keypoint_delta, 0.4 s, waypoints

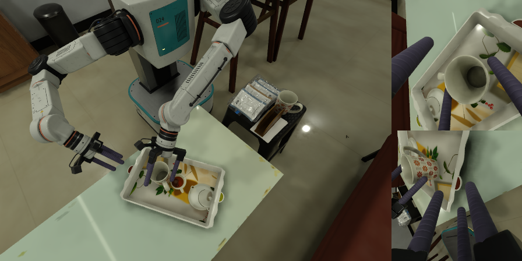R -328 662 253, 64 74 -20, -61 34 -72, 46. L -167 646 193, -33 68 -66, -63 36 69, 105. Camera 742, -3 86 51, 100 3 0

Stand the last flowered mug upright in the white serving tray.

R500500500 L527458542502500498504500500
